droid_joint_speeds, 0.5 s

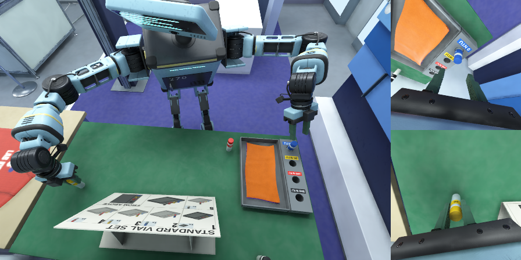R joints 133 58 -103 64 97 -90 4, 582 -524 70, 0 0 -100, -1 100 0, 24. L joints 143 68 -100 110 -103 80 -122, 563 393 148, 46 12 -88, -26 97 0, 52. Torso joints 332. Base. Camera 880 -40 760, -55 4 -83, 14 99 -4

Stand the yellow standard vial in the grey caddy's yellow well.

[0.21, -0.06, -0.05, 0.32, 0.07, -0.12, 0.46, 0.85, 0.00, 0.00, 0.00, 0.00, 0.00, 0.00, 0.00, 0.53, 0.000, 0.000, 0.000, 0.000]
